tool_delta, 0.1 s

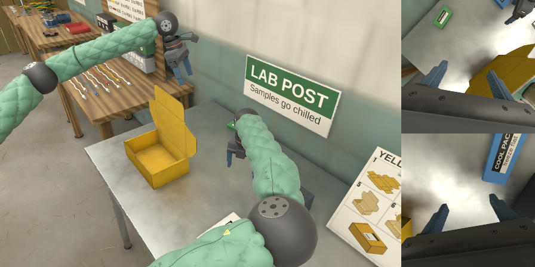R 146 719 776, -1 100 0, 91 1 -41, 85. L -65 463 1024, 30 95 -8, -32 2 -95, 83. Base. Camera 787, -1 59 81, 100 1 0

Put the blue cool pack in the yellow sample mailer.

R499500499500500500500 L500501500500500500500 B511543471
